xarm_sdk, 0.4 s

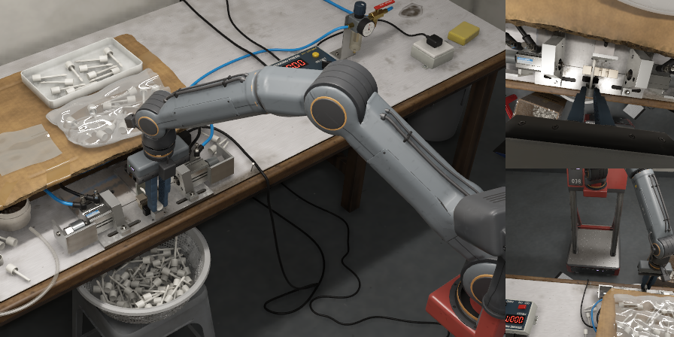R 757 296 56, 11 0 -99, 0 -100 0, 18. Camera -429 994 1383, 58 -47 -67, -61 -79 3
arm.set_servo_cartesian([757.0, 295.7, 56.3, 179.7, -6.2, 0.1])
arm.set_gripper_position(116)

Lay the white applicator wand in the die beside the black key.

arm.set_servo_cartesian([760.1, 295.4, 46.8, 179.8, -6.2, 0.1])
arm.set_gripper_position(79)
